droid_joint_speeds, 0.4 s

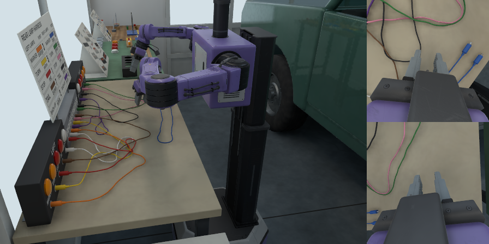R joints 102 111 85 136 -73 -89 53, 398 -411 119, 42 0 -91, -1 -100 0, 30. L joints 92 29 84 124 -89 -70 53, 380 -67 76, 20 -45 -87, -91 -41 0, 30. Torso joints 717. Base. Camera 433 1210 626, -17 -87 -46, -98 19 0

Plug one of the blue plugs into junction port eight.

[0.01, 0.00, 0.02, 0.00, 0.03, -0.03, 0.01, 0.69, -0.08, -0.45, 0.01, -0.13, 0.10, 0.07, -0.44, 0.68, -0.007, 0.000, 0.000, 0.000]
